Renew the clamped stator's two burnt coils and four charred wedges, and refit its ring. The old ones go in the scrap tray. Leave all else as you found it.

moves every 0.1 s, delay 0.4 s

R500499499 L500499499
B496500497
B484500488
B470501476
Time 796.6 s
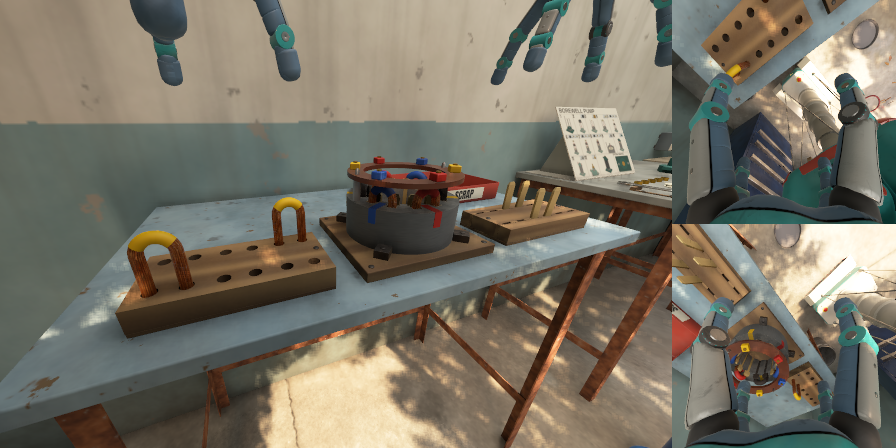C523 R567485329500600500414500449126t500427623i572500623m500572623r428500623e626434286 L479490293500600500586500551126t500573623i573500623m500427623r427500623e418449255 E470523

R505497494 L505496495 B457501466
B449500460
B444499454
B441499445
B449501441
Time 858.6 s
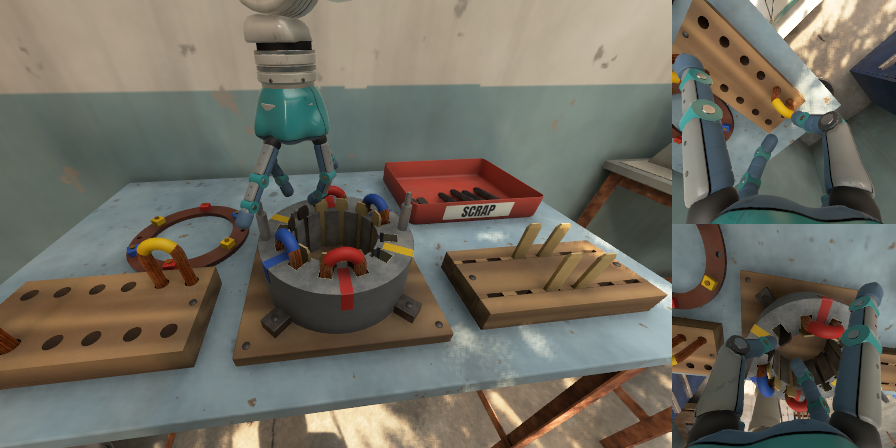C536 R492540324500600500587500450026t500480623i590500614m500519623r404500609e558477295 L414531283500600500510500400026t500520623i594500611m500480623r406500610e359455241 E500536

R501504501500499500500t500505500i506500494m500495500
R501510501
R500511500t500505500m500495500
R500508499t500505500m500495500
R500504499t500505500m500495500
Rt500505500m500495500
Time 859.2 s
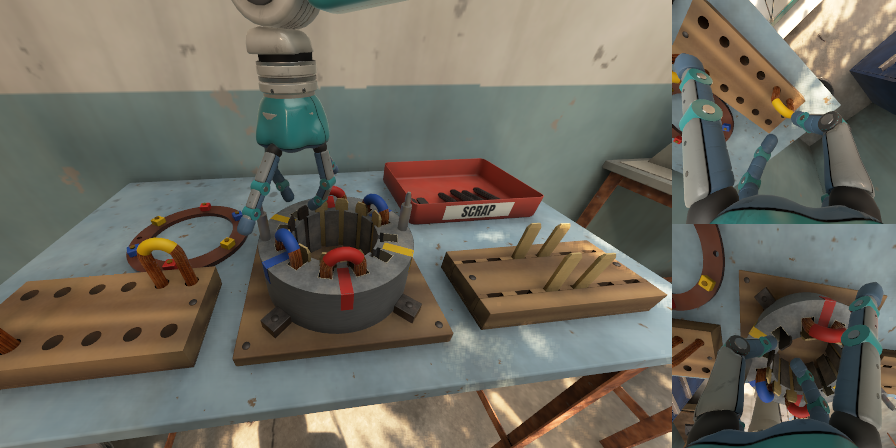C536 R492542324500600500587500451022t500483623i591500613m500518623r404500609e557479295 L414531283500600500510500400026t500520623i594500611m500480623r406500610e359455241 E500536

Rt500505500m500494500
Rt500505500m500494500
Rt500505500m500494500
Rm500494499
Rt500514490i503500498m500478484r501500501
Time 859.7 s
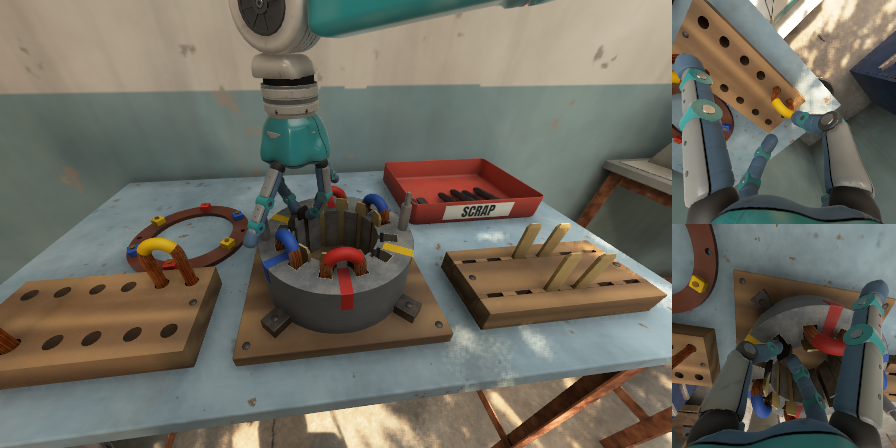C536 R492545324500600500587500451007t500490623i592500612m500511624r404500609e557480295 L414531283500600500510500400026t500520623i594500611m500480623r406500610e359455241 E500536

Rt500526477i501500500m500463462r503500503
Rt500533464i497500502m500458442r505500504
Rt500533466i494500504m500459445r506500505
R500496499i494500504r505500504
R500494499i497500502m500458445r505500504
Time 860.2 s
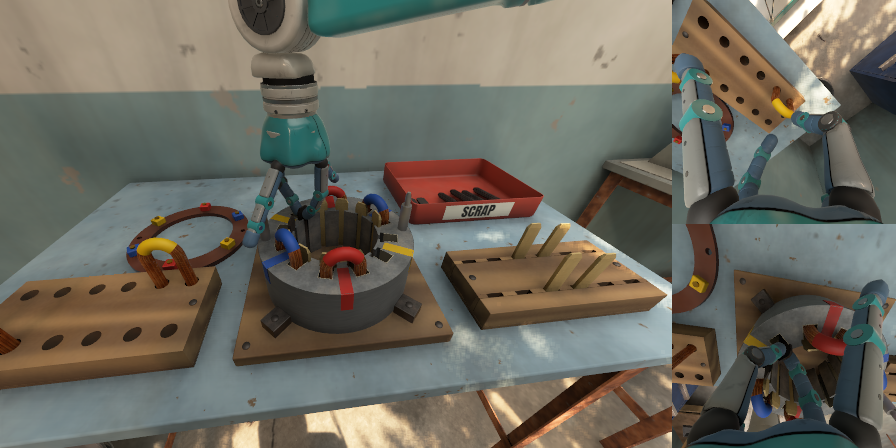C536 R492545324500600500587500451000t500494623i593500611m500506624r404500609e557480295 L414531283500600500510500400026t500520623i594500611m500480623r406500610e359455241 E500536

R500486499r505500504
R500473499
R500462499
R500453500
R500452499
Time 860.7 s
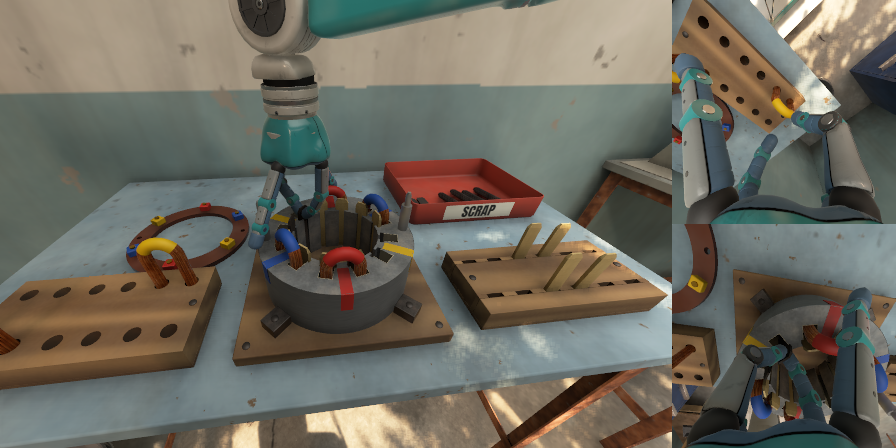C536 R492545324500600500587500451000t500495622i583500619m500505623r411500615e557479295 L414531283500600499510499400026t500520623i594500611m500480623r406500610e359455241 E500536

R500460499
R500475499
R500494499
hold
hold
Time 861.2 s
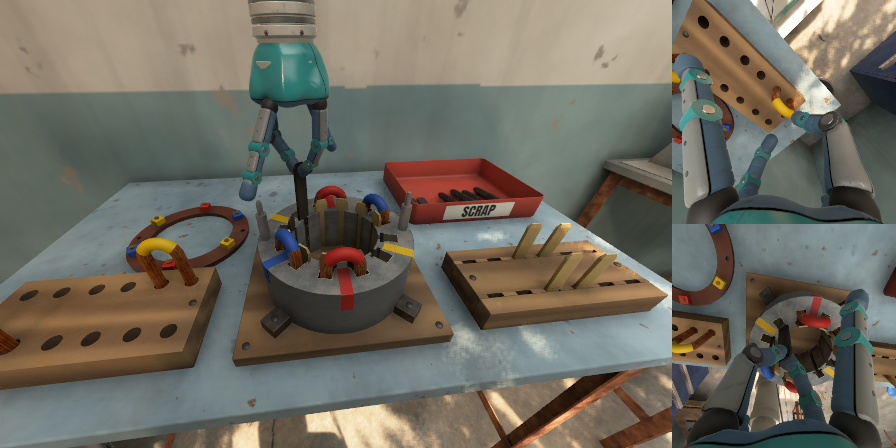C536 R492525324500600500587501451000t500496622i583500619m500506623r414500617e559468296 L414531283500600500510500400026t500520623i594500611m500480623r406500610e359455241 E500536

hold
hold
hold
R500500499
hold
hold
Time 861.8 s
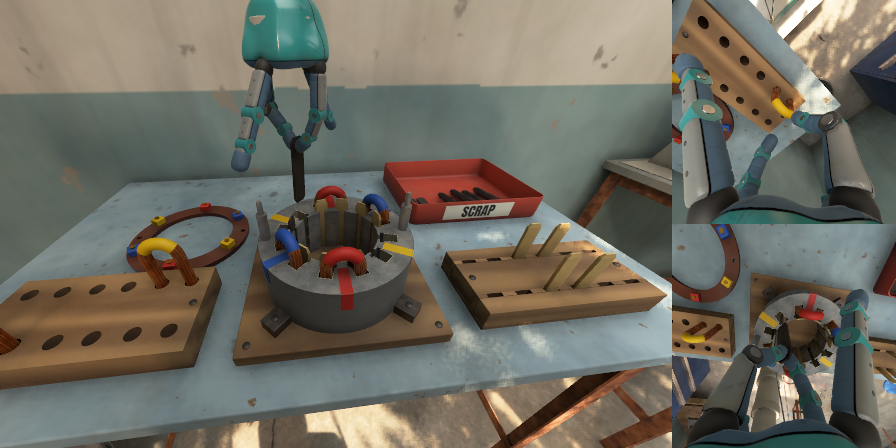C536 R492522324500600500587500451000t500496622i583500619m500506623r414500617e558467296 L414531283500600500510500400026t500520623i594500611m500480623r406500610e359455241 E500536

R500499499
hold
R501498499
R501493499
R501487500t500531468i502500499r501500501
R504481503501502500500
R510478507502503500500
R519480513503506501500
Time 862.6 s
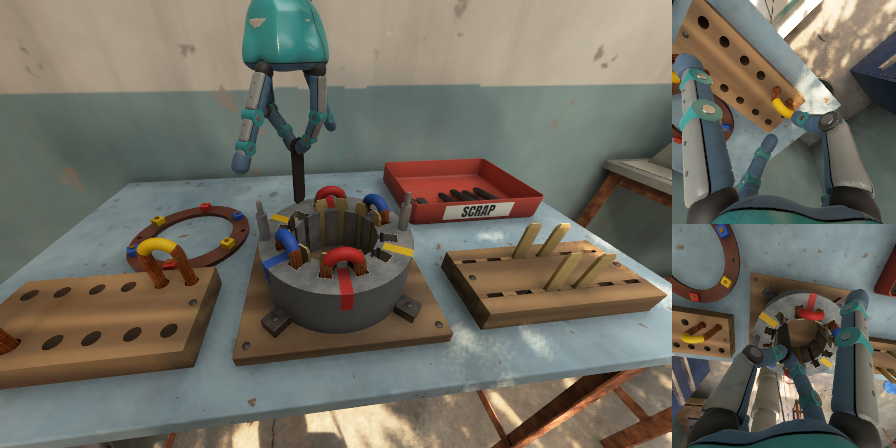C536 R492522324500600500587500451000t500496622i583500619m500506623r414500617e559467296 L414531283500600500510500400026t500520623i594500611m500480623r406500610e359455241 E500536

R527486519504508502500
R535494525505510503500
R539500528506512503500
R541502529507513503500
R540502529507513503500
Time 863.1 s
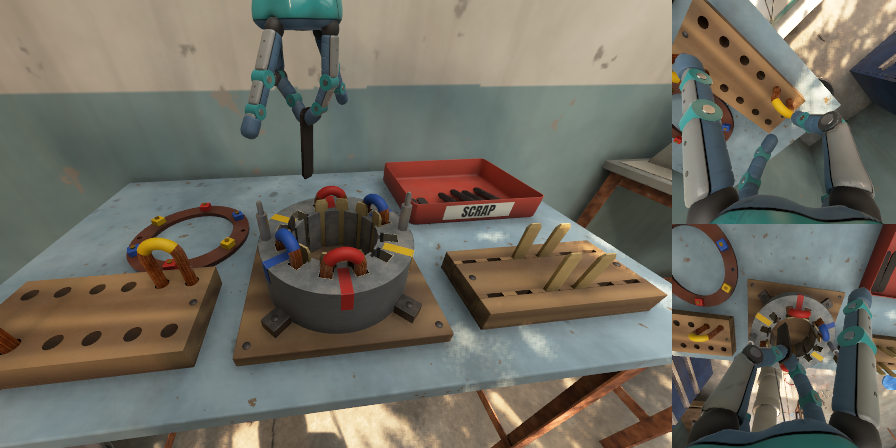C536 R498513329499600504584503445000t500496621i584500618m500506623r416500618e566462297 L414531283500600500510500400026t500520623i594500611m500480623r406500610e359455241 E500536

R541503530506513504500
R541502529506512504500
R541502529506512504500
R540502529506512505500
R539504528506512505500
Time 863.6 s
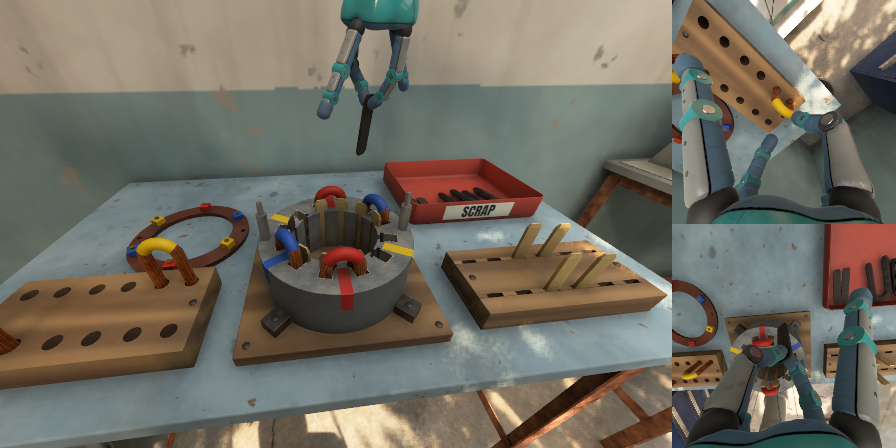C536 R520513345495599516568515428000t500496621i584500618m500506623r417500619e584463296 L414531283500600500510500400026t500520623i594500611m500480623r406500610e359455241 E500536

R538507527506512505500
R533514524506511505500
R528522520505509505500
R522532515504508504500
R516540511504507504500
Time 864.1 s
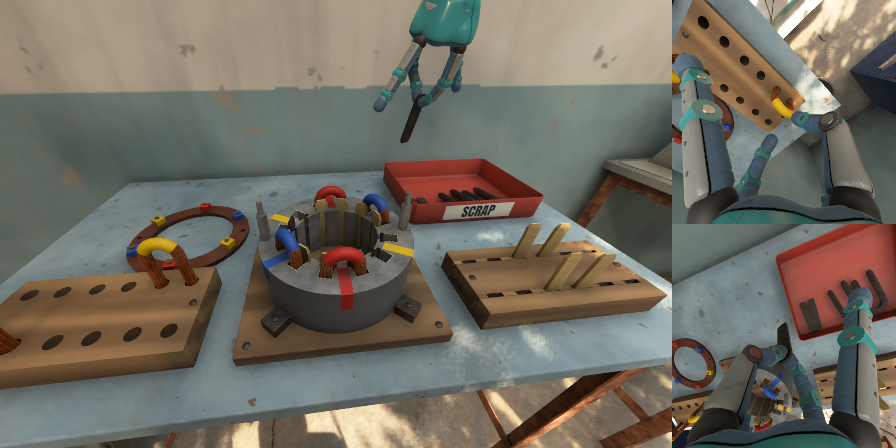C536 R542516361492596528548528417000t500496621i584500618m500506623r417500619e597466293 L414531283500600500510500400026t500520623i594500611m500480623r406500610e359455241 E500536

R512545509503507504500t500531469m500458444
R510543507503506503500
R508536505502504503500
R505528503502503502500
R503518501
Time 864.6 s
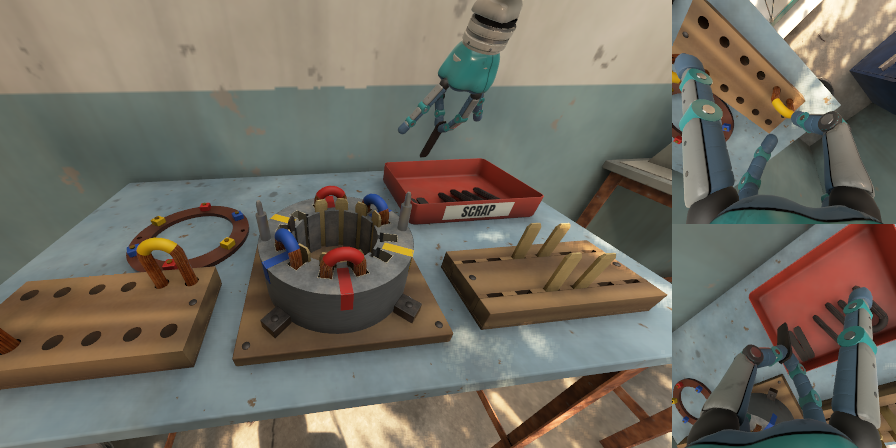C536 R555533370489592537531539413000t500496621i584500618m500506623r417500619e601478291 L414531283500600500510500400026t500520623i594500611m500480623r406500610e359455241 E500536

R501509500
R500502500
hold
hold
hold
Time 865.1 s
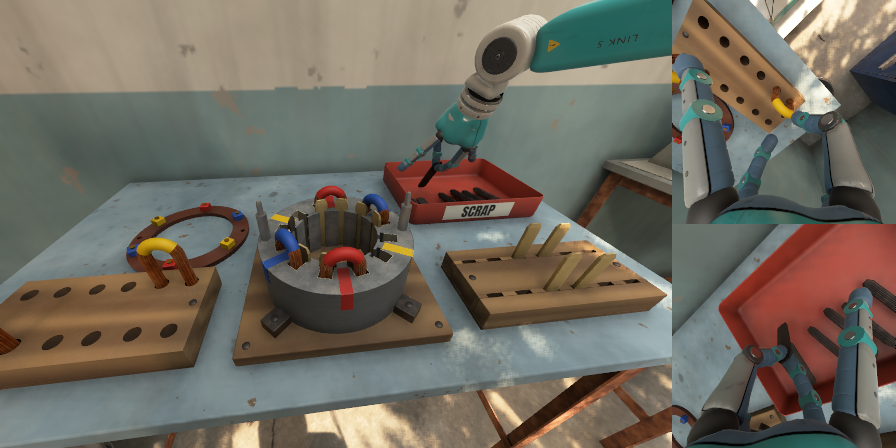C536 R558549373489591541524542413000t500496621i584500618m500506623r417500619e599486290 L414531283500600500510500400026t500520623i594500611m500480623r406500610e359455241 E500536

hold
hold
R500497499
hold
R500498499
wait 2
R500498499t500518487m500471476
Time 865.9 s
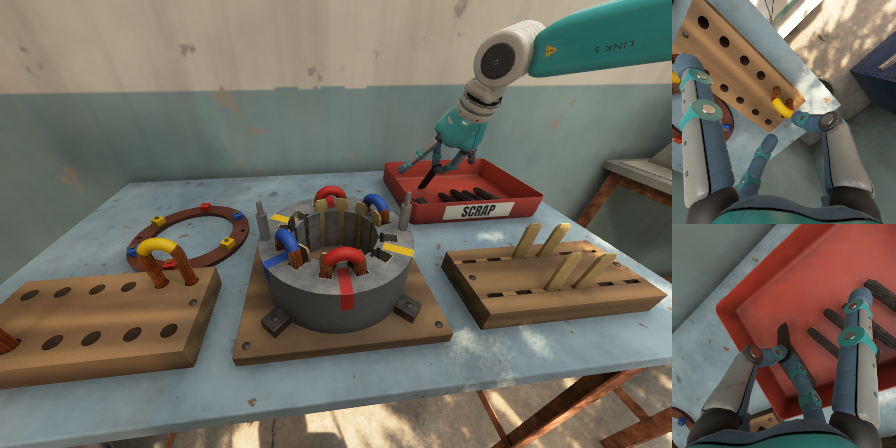C536 R558550373489591541524542413000t500496621i584500618m500506623r417500619e599486290 L414531283500600500510500400026t500520623i594500611m500480623r406500610e359455241 E500536

R500497499t500501500m500499500r499500500
R500493499t500499500m500501500
R498488498t500498500m500502500
R494481494499498499500t500497499m500502499
R488473490499495497500t500492500i503500498m500508499r496500498
R481468484498491495500t500486500i507500494m500513499r492500495
R474467478497488494500t500490501m500510500r492500494
R469470474496486493500i505500496r495500496
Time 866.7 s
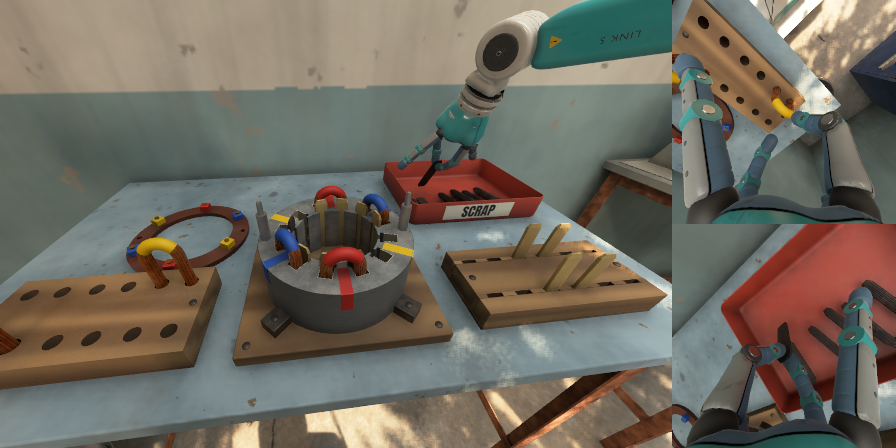C536 R557545372489591540526542413003t500492622i584500618m500509623r416500618e600483291 L414531283500600500510500400026t500520623i594500611m500480623r406500610e359455241 E500536

R467476472495485493500i505500496r494500495
R466483472495485493500i510500492r495500496
R465488471495484493500
R465493471495484494500i507500494
R465497471495484494500r499500499
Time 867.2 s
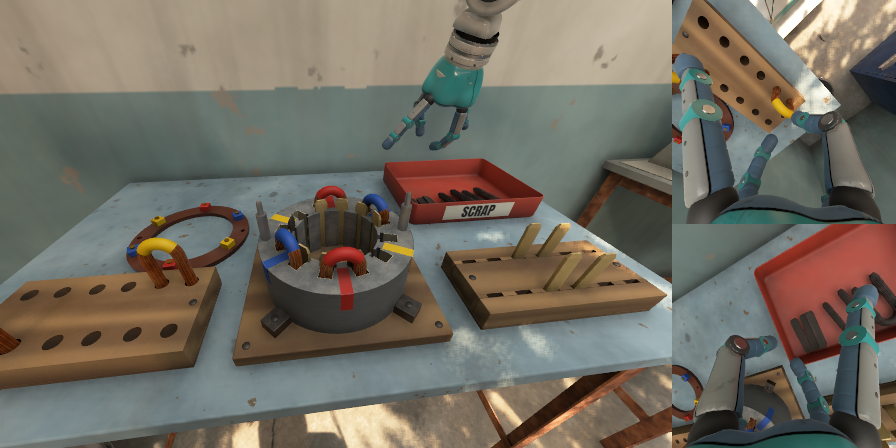C536 R543530360491594532549532419025t500480623i588500615m500519623r408500612e598473293 L414531283500600500510500401026t500520623i594500611m500480623r406500610e359455241 E500536

R465498471495484495500
R465498471495484495500i501500499
R465499470495483495500r499500499
R465499470494483495500
R464498471494483496500
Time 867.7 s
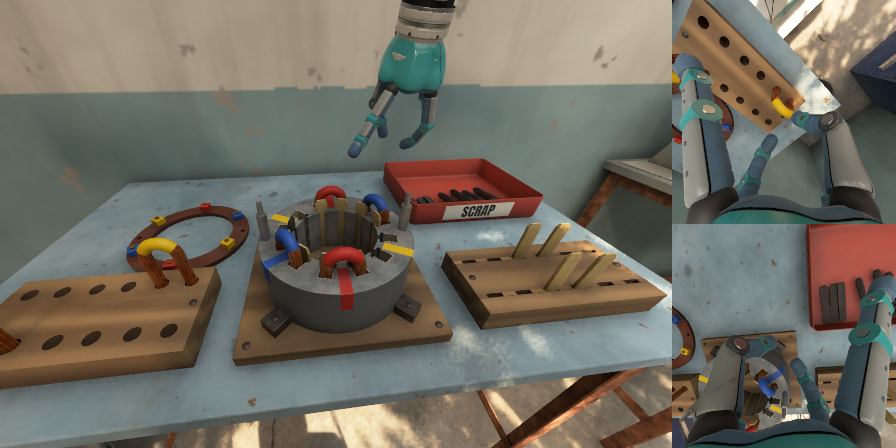C536 R523527345494598521574518436026t500480623i596500609m500519623r405500609e587470296 L414531283500600500510500400026t500520623i594500611m500480623r406500610e359455241 E500536

R464498471494484497500
R466499471494484497500
R467501472495484497500
R471507476495486498500
R477515480496489499500
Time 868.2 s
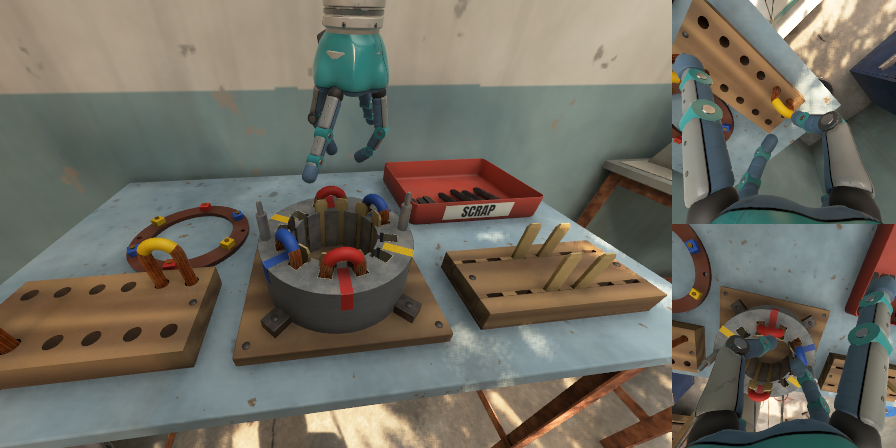C536 R504527329497600509592506461026t500480623i595500609m500519623r405500610e571469297 L414531283500600500510500400026t500520623i594500611m500480623r406500610e359455241 E500536

R486522487498493499500
R492524493499496500500
R497520497
R499513499
R500506500
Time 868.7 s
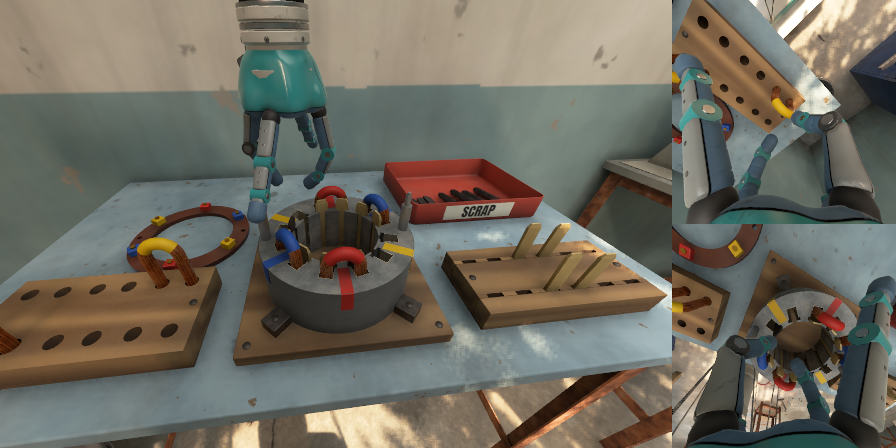C536 R490534317500600501599500484026t500480623i595500610m500519623r405500610e558473296 L414531283500600500510500400026t500520623i594500611m500480623r406500610e359455241 E500536

hold
hold
hold
R501504499t500505500i501500499m500496500
R501510498
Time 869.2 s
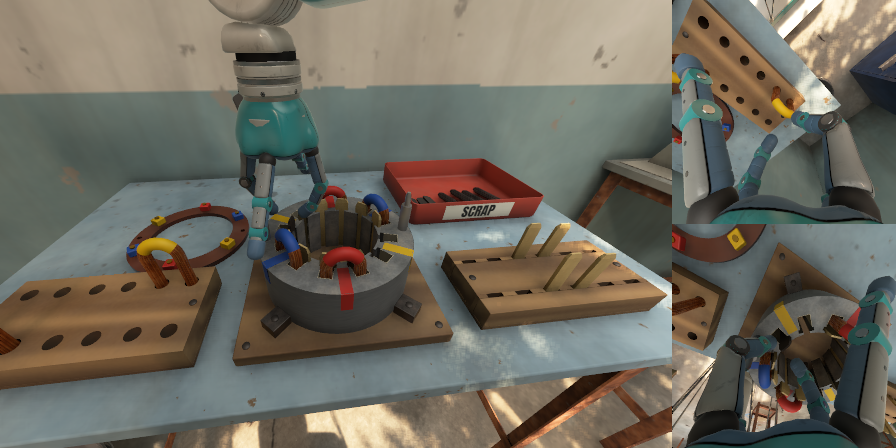C536 R489541317500600500599500485026t500480623i595500610m500519623r405500610e557477295 L414531283500600500510500400026t500520623i594500611m500480623r406500610e359455241 E500536

R501511498t500505500m500496500
R500508499t500505500m500495500
Rt500505500m500495500
R500501499t500505500m500495500
Rt500505500m500495500
Rt500505500m500495500
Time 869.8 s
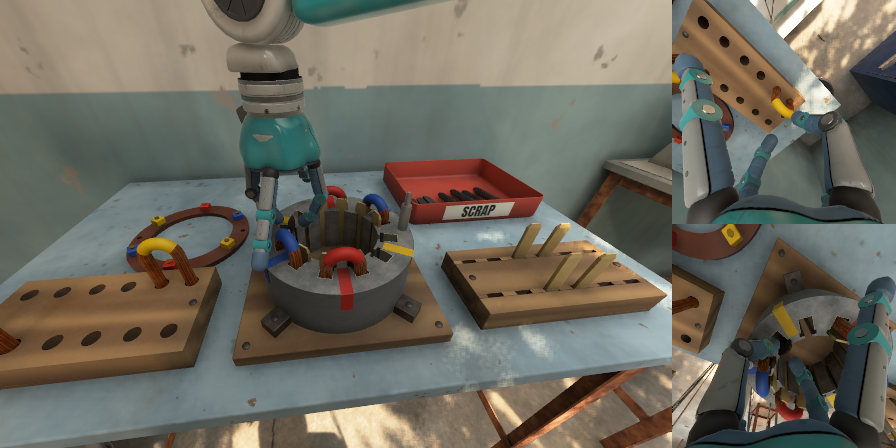C536 R489545317500600500599500485017t500485623i595500610m500516623r405500610e557479295 L414531283500600500510500400026t500520623i594500611m500480623r406500610e359455241 E500536

Rt500505500m500495500
Rt500502500m500495500
Rt500500499m500494500
Rt500509495i501500499m500488493r499500499
Rt500524482i499500501m500469473r501500501
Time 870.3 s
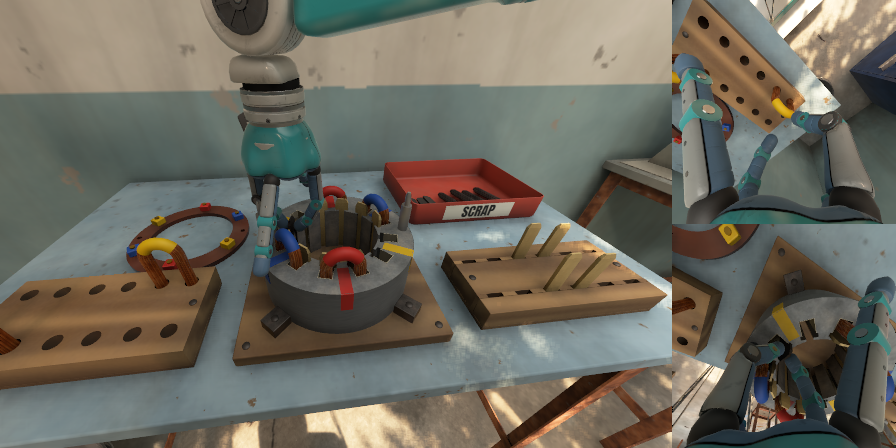C536 R489546317500600500599500485003t500492624i595500610m500509623r405500610e557480295 L414531283500600500510500400026t500520623i594500611m500480623r406500610e359455241 E500536

Rt500534468i496500503m500460450r504500503
Rt500535464i494500505m500459444r506500505
Rt500534465i494500505m500459445r506500505
Rt500534466i495500504m500459446r505500504
Ri496500503r505500503
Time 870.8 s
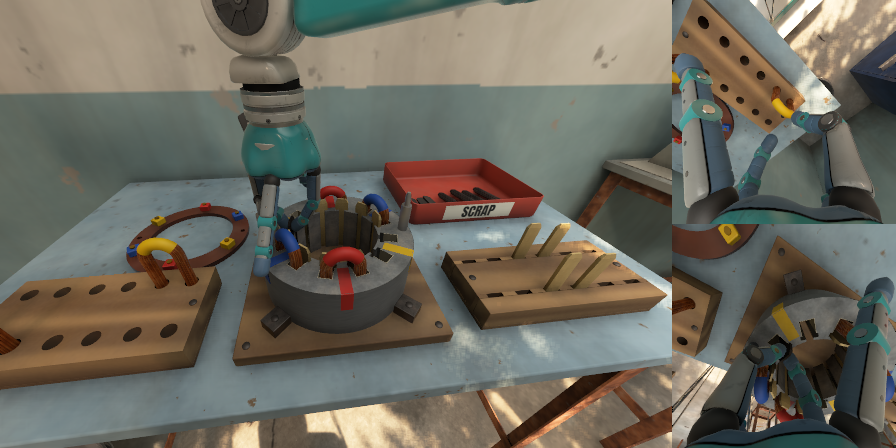C536 R489546317500600500599500485000t500495623i593500611m500505623r407500611e557480295 L414531283500600500510500400026t500520623i594500611m500480623r406500610e359455241 E500536

Ri497500502
R500497500
R500495500r505500503
R500491499i498500501r506500503
R500482499
R500471499i497500502m500459445r504500502
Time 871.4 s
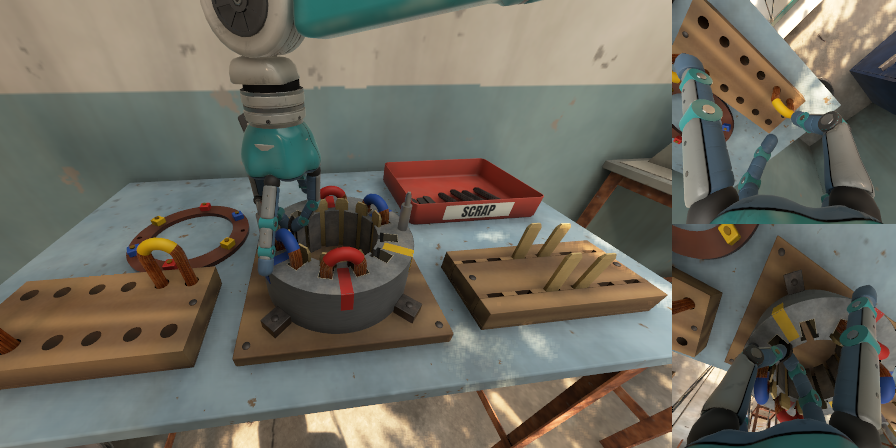C536 R489546317500600500599500485000t500495622i586500617m500505623r415500617e557480295 L414531283500600500510500400026t500520623i594500611m500480623r406500610e359455241 E500536

R500462499i497500502r504500502
R500454500
R500456499i499500500r503500501
R500465499
R501480499
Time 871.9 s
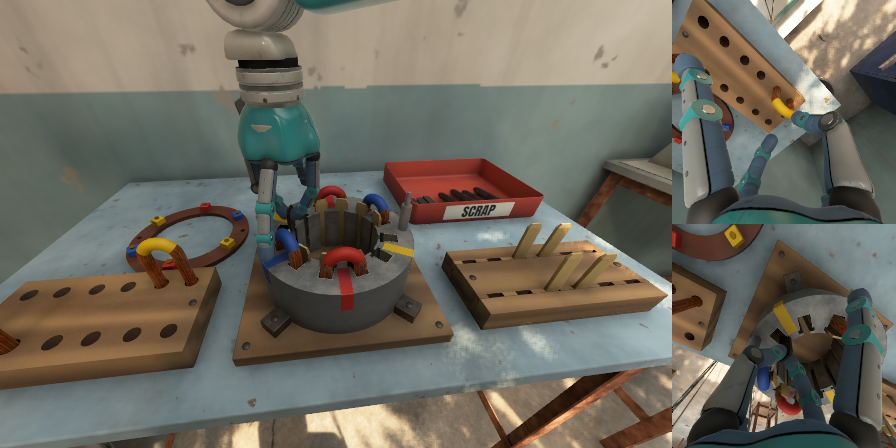C536 R489538317500600500599500485000t500495622i583500619m500505623r421500620e558474296 L414531283500600499510499400026t500520623i594500611m500480623r406500610e359455241 E500536

R500495499t500533467i498500501
Ri496500502
R500501499
hold
hold
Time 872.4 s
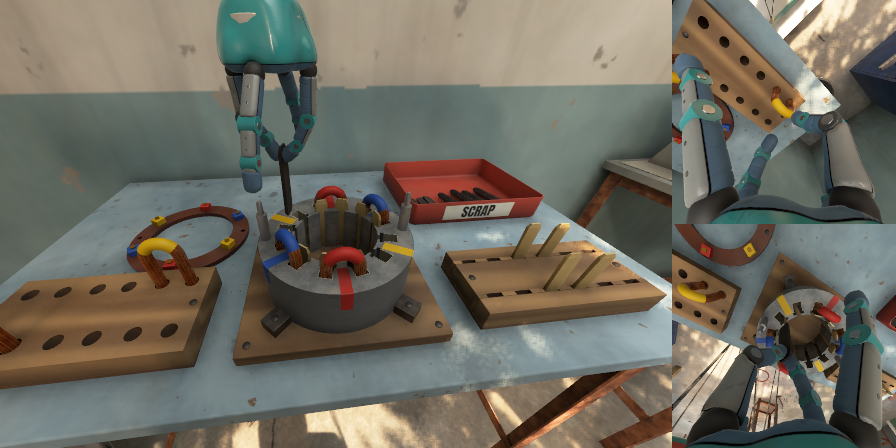C536 R489521317499600500599501485000t500495622i581500619m500505623r425500622e558466296 L414531283500600500510500401026t500520623i594500611m500480623r406500610e359455242 E500536

Ri498500501
R500500500
hold
hold
hold
R501493499 L500504499t500504500m500496500
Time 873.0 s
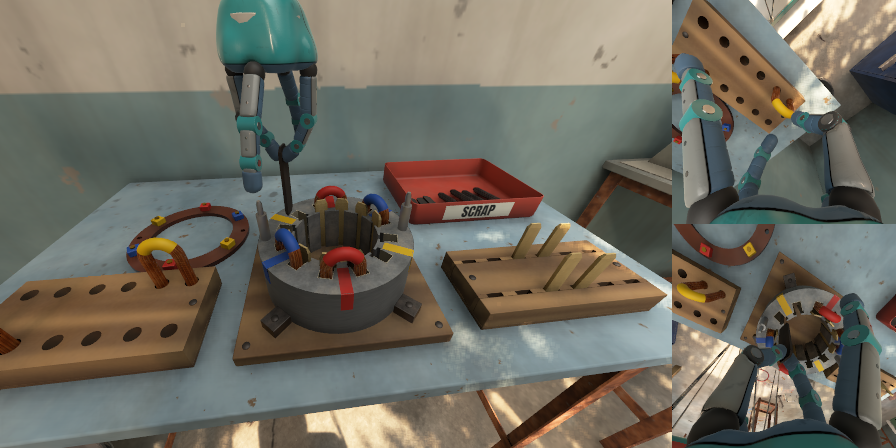C536 R489522317500600500599500485000t500495622i577500621m500505623r425500622e558467296 L414531283500600500510500400026t500520623i594500611m500480623r406500610e359455241 E500536

R501486499 L499509500501500500500
R504480503501501500500 L499514500
R510478508501503501500 L498516500
R519481515502506502500 L499515500
R527486522503509503500 L500510500
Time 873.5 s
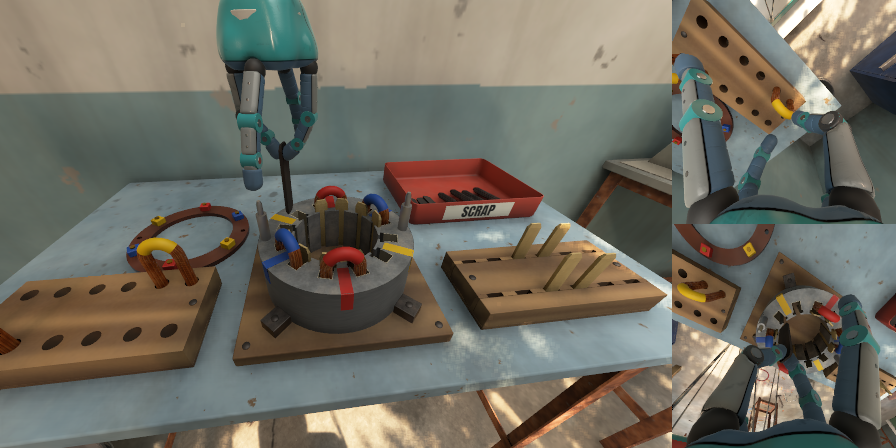C536 R489520317500600500599500485000t500495622i576500622m500505623r425500622e558465296 L414533283500600500510500400031t500523623i594500611m500478623r406500610e359456242 E500536

R533494528504511504500 L500505499
R537500531505512505500
R539502533505512505500
R539502533505512505500
R539503533505512506500
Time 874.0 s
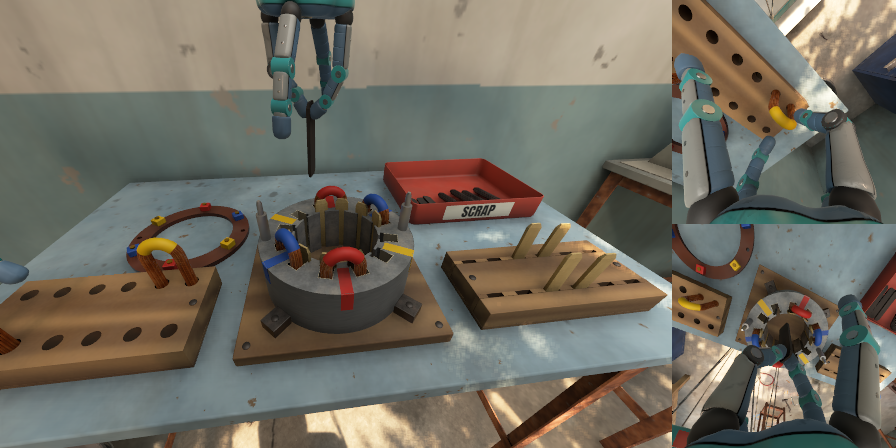C536 R501512327496600505596506472000t500495622i576500622m500505623r425500622e570461297 L414540283500600500510500400034t500524623i594500610m500477623r406500610e359460243 E500536

R539503533505513506500
R539502533504513506500
R539502533504512506500
R538503533504512507500t500533468m500459444
R537506531503512507500
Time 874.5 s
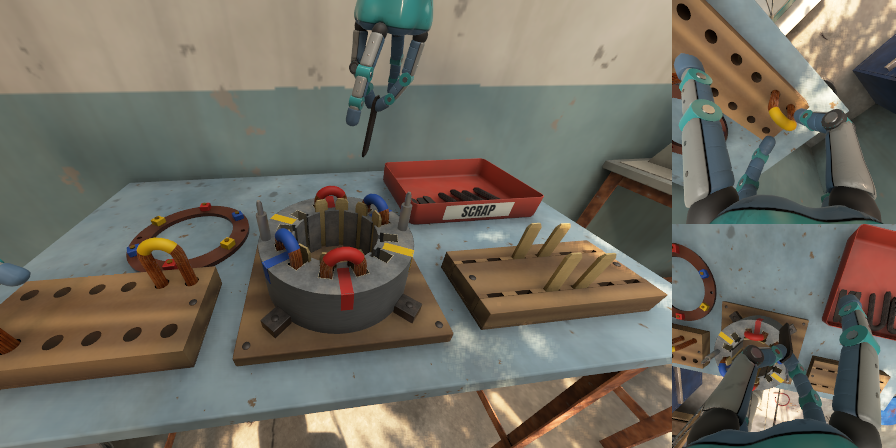C536 R522514345488598516586519452000t500495622i576500622m500505623r425500622e588464296 L414540283500600500510500400034t500524623i594500610m500477623r406500610e359460243 E500536

R533514527503511506500
R527522523503509506500
R521532518503508506500
R516540513502508505500
R513544509502507504500
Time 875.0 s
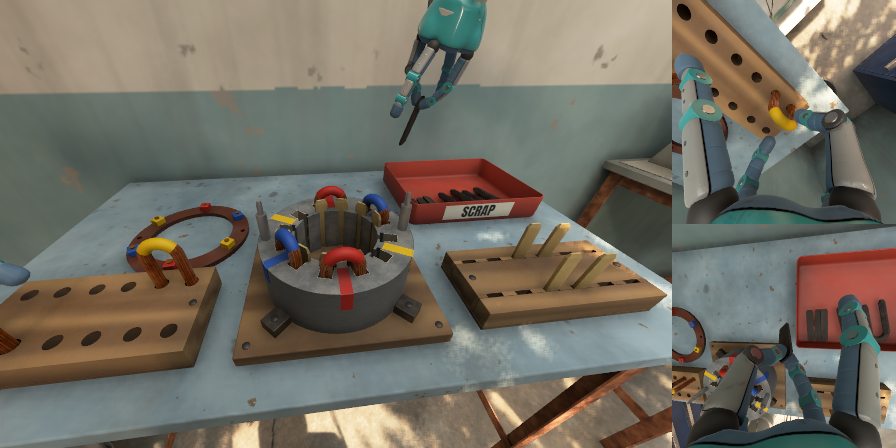C536 R542518363481595526570532436000t500495622i576500622m500505623r425500622e598469293 L414540283500600500510500400034t500524623i594500610m500477623r406500610e359460243 E500536

R511544508502506504500
R508537506501504504500
R505529504501503503500
R502518502
R501509500
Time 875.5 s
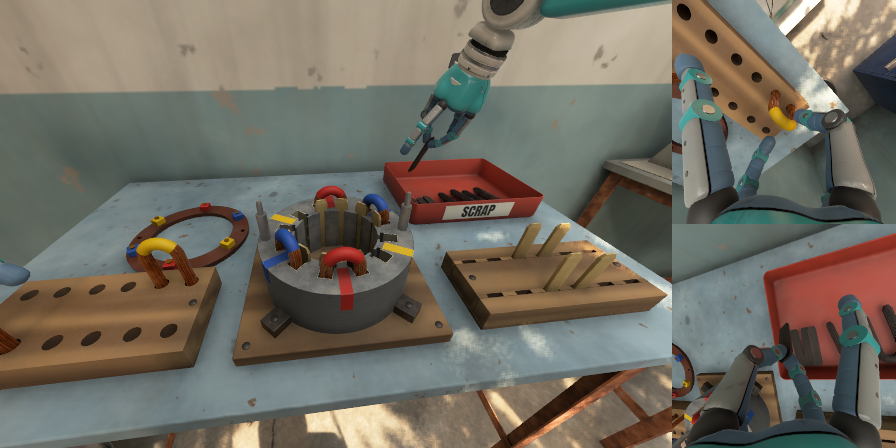C536 R551540371476591533557540428000t500495622i576500622m500505623r425500622e599482291 L414540283500600500510500400034t500524623i594500610m500477623r406500610e359460243 E500536

R500502499
R500500499
hold
hold
hold
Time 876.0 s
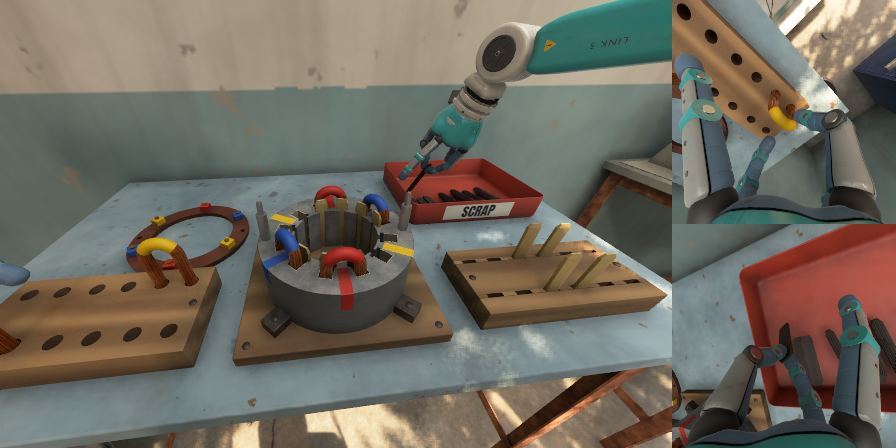C536 R553550372475591534554542427000t500495622i576500622m500505623r425500622e598488290 L414540283500600500510500400034t500524623i594500610m500477623r406500610e359460243 E500536

hold
R500497499
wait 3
Rm500459443 L499504500500499500500t500494500i502500498m500505500r498500498
L499509500
L500510500t500494500m500505500
L500508500t500494500m500505500
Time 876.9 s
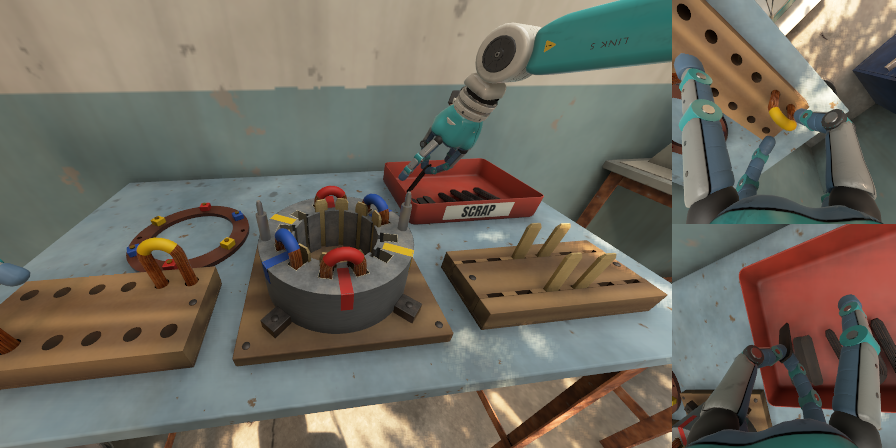C536 R553550372475591534554542427000t500495622i576500622m500505623r425500622e598488290 L414540283500600500510500400034t500524623i594500610m500477623r406500610e359460243 E500536

L500504500t500494500m500505500
Lt500494500m500505500
L500499499t500494500m500506500
Lt500494500m500506500
Lt500494500m500506500
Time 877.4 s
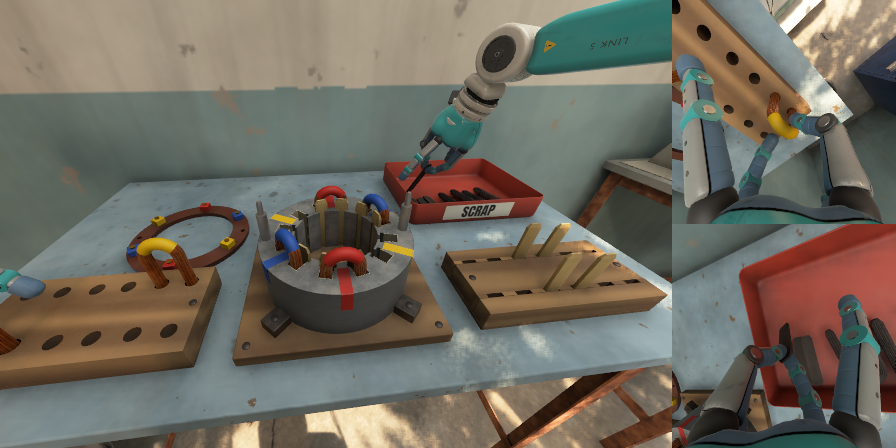C536 R553550372475591534554542427000t500495622i576500622m500505623r425500622e598488290 L413545284500600500511500401018t500515624i593500611m500483623r406500611e359462245 E500536

Lt500496498m500506497
Lt500491494i501500499m500514491r500500499
Lt500487490i498500502m500522485r503500502
Lt500485490i495500504r505500504
Li495500504m500522487r504500503
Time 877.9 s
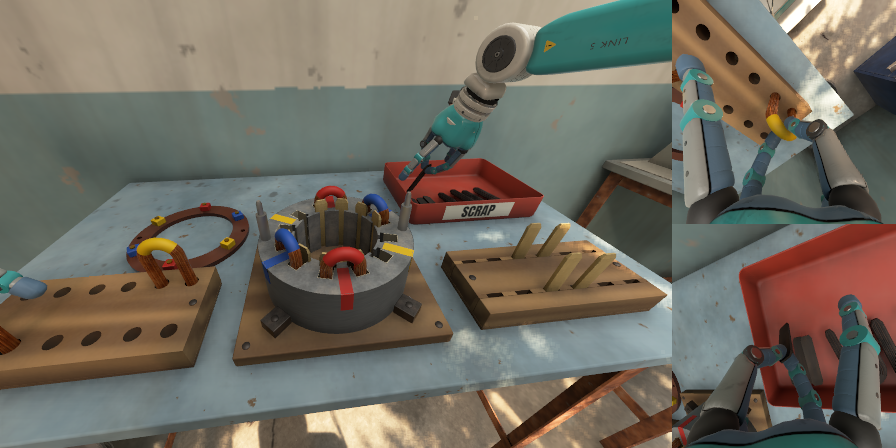C536 R553550372475591534554542427000t500495622i576500622m500505623r425500622e598488290 L413545284500600500511500401009t500509625i593500611m500487625r406500611e359462245 E500536

Rt500519486m500471475 L500496499i495500504m500521487r503500502
Rt500499500m500499500 L500493499i496500503r502500501
R500495499t500499500m500501500 L500485499i497500502
R500489499t500498500m500502500 L500475499
R500479499t500498499m500503499 L500465499
